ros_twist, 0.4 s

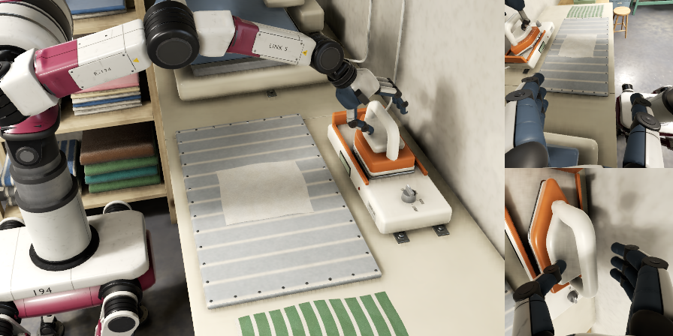R 858 -247 1016, 65 0 -76, 76 0 65, 69, tips 0 -45 145, 23 42 147, 0 42 147, -23 42 147. L 442 121 1078, 14 -79 -59, -99 -7 -14, 126, tips 0 76 145, 23 -74 147, 0 -74 147, -23 -74 147. Camera 364 -1320 1756, 13 78 -61, 98 -20 -4

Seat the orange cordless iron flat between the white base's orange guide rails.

right_twist: {linear: {x: -0.079, y: 0.002, z: 0.104}, angular: {x: 0.00, y: 0.00, z: 0.00}}
right_gripper: {position: 0.072}
right_thumb: {thumb_x: 0.000, thumb_y: 0.014, thumb_z: 0.000}
right_index: {index_x: 0.000, index_y: 0.000, index_z: 0.000}
right_middle: {middle_x: 0.000, middle_y: 0.000, middle_z: 0.000}
right_ring: {ring_x: 0.000, ring_y: 0.000, ring_z: 0.000}
left_twist: {linear: {x: 0.000, y: 0.000, z: 0.000}, angular: {x: 0.00, y: 0.00, z: 0.00}}
left_gripper: {position: 0.126}
left_thumb: {thumb_x: 0.000, thumb_y: 0.000, thumb_z: 0.000}
left_index: {index_x: 0.000, index_y: 0.000, index_z: 0.000}
left_middle: {middle_x: 0.000, middle_y: 0.000, middle_z: 0.000}
left_ring: {ring_x: 0.000, ring_y: 0.000, ring_z: 0.000}
